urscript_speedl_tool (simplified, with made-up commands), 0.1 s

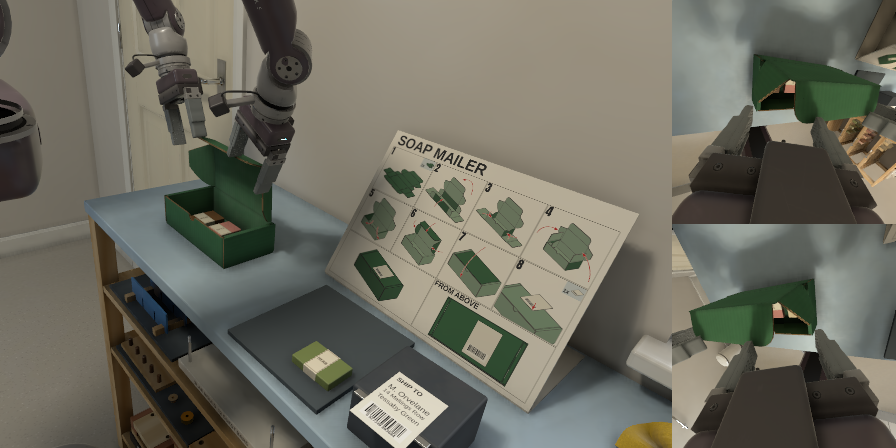R -123 290 795, -29 91 31, 62 42 -66, 85. L -273 291 953, 28 91 -32, 63 -42 -65, 85. Base. Camera 479, 5 43 90, 99 -11 0

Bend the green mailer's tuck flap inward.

right: speedl(in_tool([0.102, 0.026, -0.032, 0.24, 0.25, 0.47]), a=5)
right: rq_move(9)
left: speedl(in_tool([0.095, -0.019, -0.035, -0.25, 0.25, -0.47]), a=5)
left: rq_move(9)
set_base([0.000, 0.000, 0.00])
